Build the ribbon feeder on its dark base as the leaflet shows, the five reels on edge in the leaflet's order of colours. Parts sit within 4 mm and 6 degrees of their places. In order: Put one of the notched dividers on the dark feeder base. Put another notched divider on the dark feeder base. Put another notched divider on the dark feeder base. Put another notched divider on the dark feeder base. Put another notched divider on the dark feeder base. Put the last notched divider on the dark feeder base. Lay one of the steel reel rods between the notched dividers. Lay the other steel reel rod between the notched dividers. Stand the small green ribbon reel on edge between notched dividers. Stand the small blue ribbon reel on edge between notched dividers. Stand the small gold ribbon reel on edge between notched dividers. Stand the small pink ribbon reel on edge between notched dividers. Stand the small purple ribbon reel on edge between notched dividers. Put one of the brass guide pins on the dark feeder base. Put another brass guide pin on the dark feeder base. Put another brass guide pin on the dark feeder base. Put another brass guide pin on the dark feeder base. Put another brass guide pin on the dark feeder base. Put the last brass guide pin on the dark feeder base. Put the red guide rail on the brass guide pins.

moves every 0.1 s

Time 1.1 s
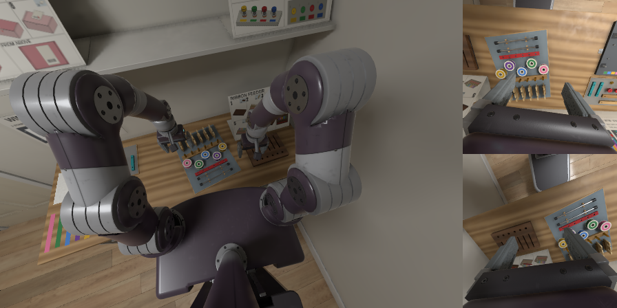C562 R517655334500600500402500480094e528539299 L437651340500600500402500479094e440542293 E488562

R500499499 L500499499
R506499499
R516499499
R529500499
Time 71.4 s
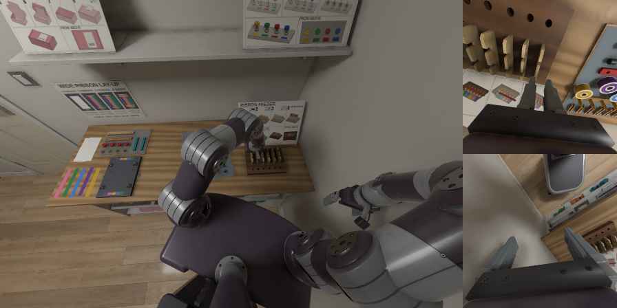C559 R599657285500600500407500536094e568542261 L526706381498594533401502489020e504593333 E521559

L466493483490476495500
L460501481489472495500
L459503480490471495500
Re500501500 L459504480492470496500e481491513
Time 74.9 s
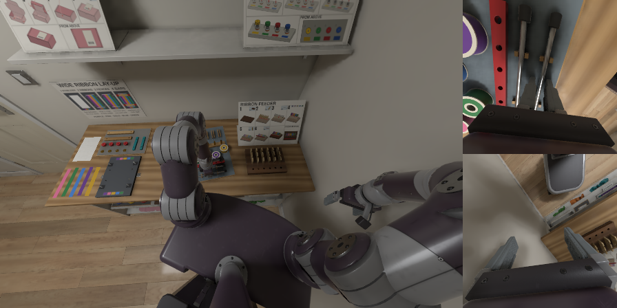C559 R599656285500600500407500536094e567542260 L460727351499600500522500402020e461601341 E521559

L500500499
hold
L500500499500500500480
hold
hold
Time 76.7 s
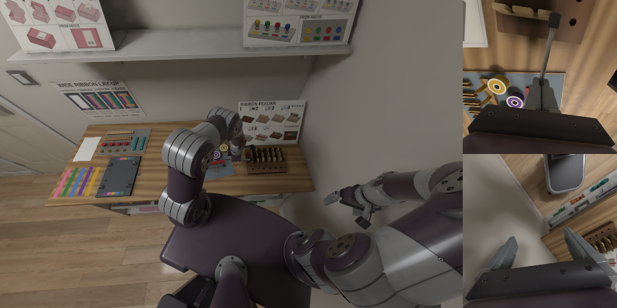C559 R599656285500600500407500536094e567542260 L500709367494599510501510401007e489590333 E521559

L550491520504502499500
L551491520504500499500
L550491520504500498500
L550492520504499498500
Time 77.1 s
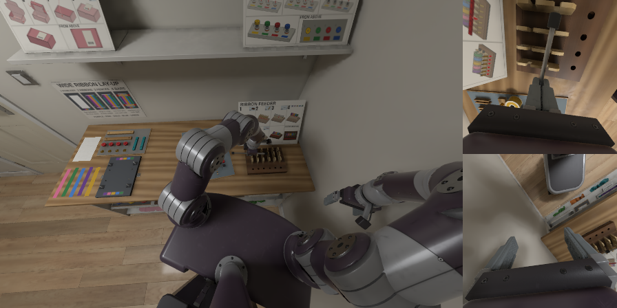C559 R599656285500600500407500536094e567542260 L525705377495599516500516401007e499594332 E521559

L550492520504498498500
L550493520504497497500
L547495519503497497500
L535504514503498498500
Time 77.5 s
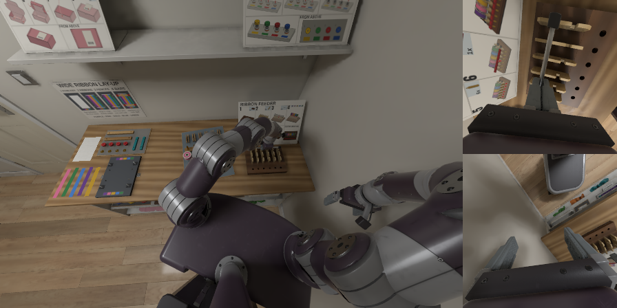C559 R599656285500600500407500536094e567542260 L544703385497598520505520402007e509604333 E521559

L520513508502499498500
L508516504
L501514501
L499508500
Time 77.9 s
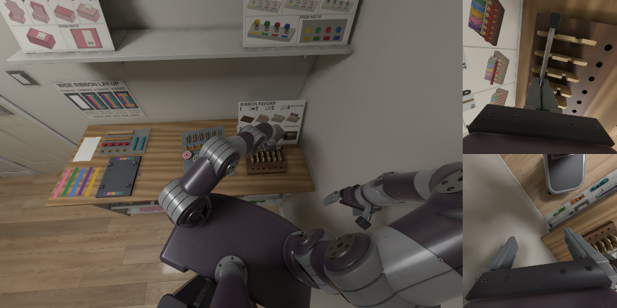C559 R599656284500600500407500536094e567542260 L550710387498598521506521402007e512613333 E521559

hold
hold
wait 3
L498499499
hold
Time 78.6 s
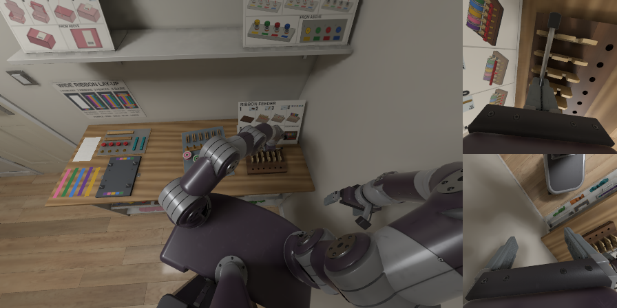C559 R599656285500600500407500536094e567542260 L550710387498598521506521402007e512614334 E521559

L498498499
hold
hold
L499502498
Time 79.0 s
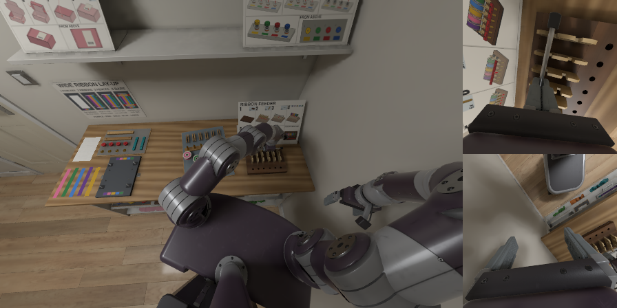C559 R599656285500600500407500536094e567542260 L549710387498598521506521402007e512613334 E521559

L499505498500499501500
L499503498
L500500499
hold
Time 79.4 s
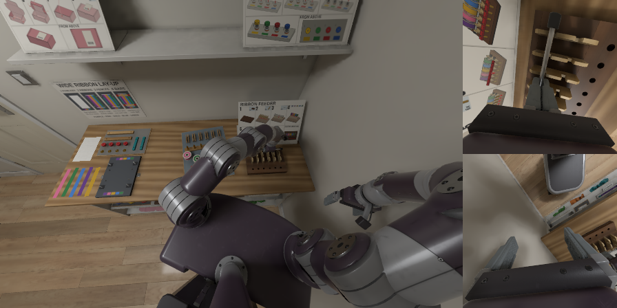C559 R599656285500600500407500536094e567542260 L550712387497598521507521403007e512615333 E521559

hold
L499502499
L499505499
L499506500
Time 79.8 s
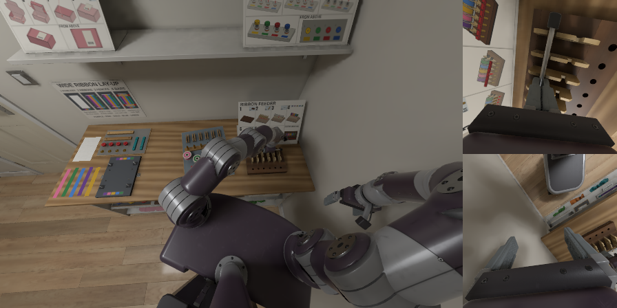C559 R599656285500600500407500536094e567542260 L550713387497598521506521403007e512616333 E521559

L499505500
L499503499
hold
hold
hold
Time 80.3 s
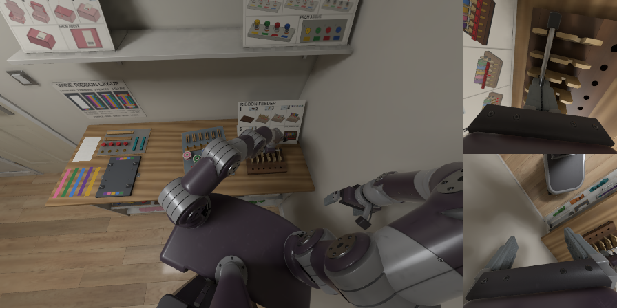C559 R599656285500600500407500536094e567542260 L550715387497598521506521403007e512618333 E521559

L499503500
L499507500
L499508499
L498506499
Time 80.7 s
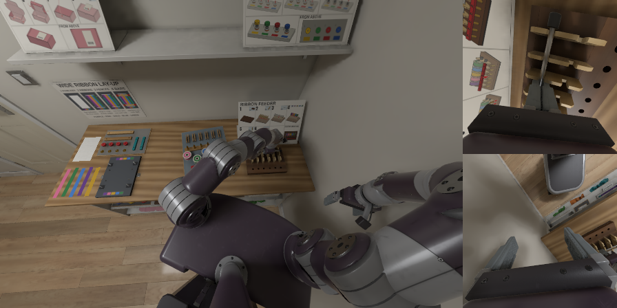C559 R599656285500600500407500536094e567542260 L550718387497598521506521402007e513621333 E521559

L499503499
hold
hold
L498499500499501500500
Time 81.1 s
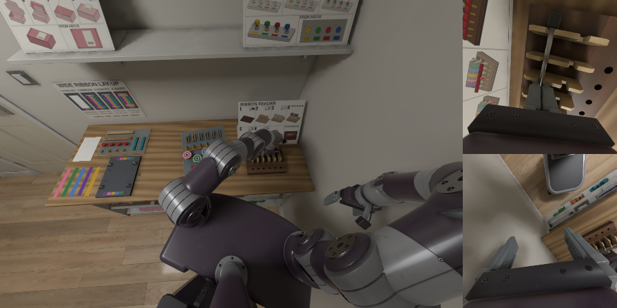C559 R599656285500600500407500536094e567542260 L550719387497598521506521403007e513622333 E521559

hold
L499499499500500500500
hold
hold
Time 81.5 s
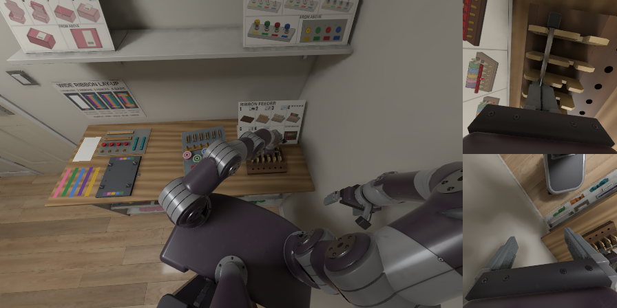C559 R599656285500600500407500536094e567542260 L550719387497598521506521402007e512622334 E521559

L499499499500500500513
hold
hold
hold
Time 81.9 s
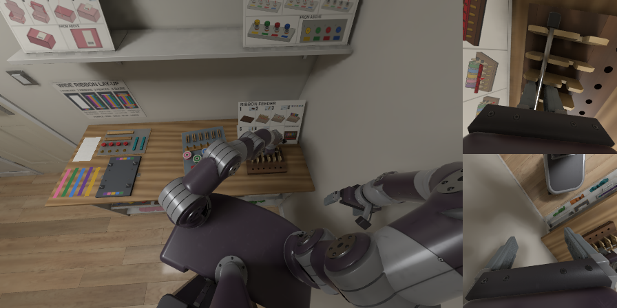C559 R599656285500600500407500536094e567542260 L550719387497598521506521402020e512622334 E521559

L499497500
L499488500
L497478499
L492471497499499500500
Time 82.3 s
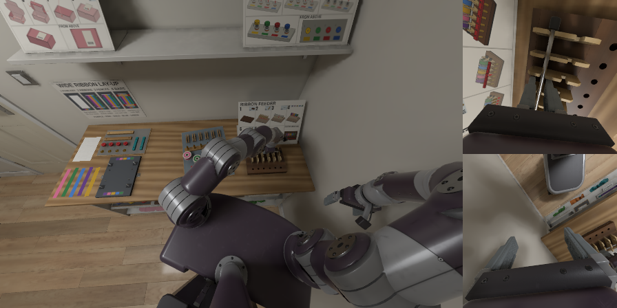C559 R599656285500600500407500536094e567542260 L549713386498598521506521402020e512617333 E521559

L485469495497499500500
L471479490493499499500
L456492486491498499500
L450500485491497499500
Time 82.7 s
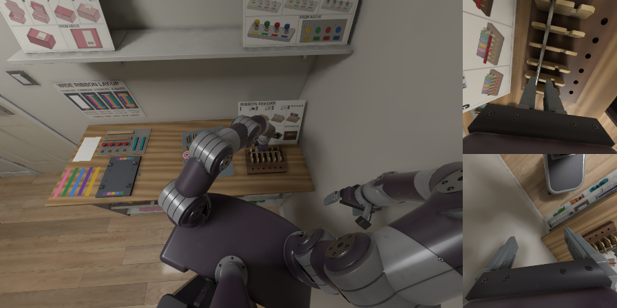C559 R599656285500600500407500536094e567542260 L535706382499599512509512401020e506603335 E521559

L449501484491497499500
L449502484493497499500
L449502485495497500500
L449502485496498500500
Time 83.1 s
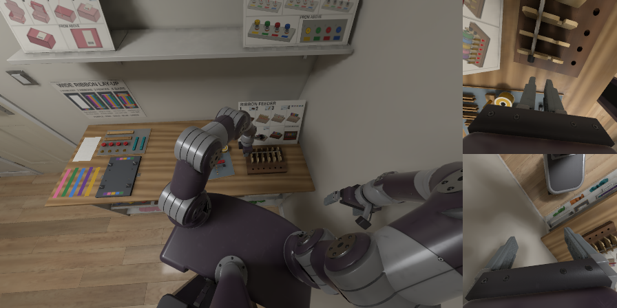C559 R599656285500600500407500536094e567542260 L514707376500600503513502401020e494595337 E521559

L449502485497498500500
L449502485499497501500
L449503485499497501500
L449503486500497501500
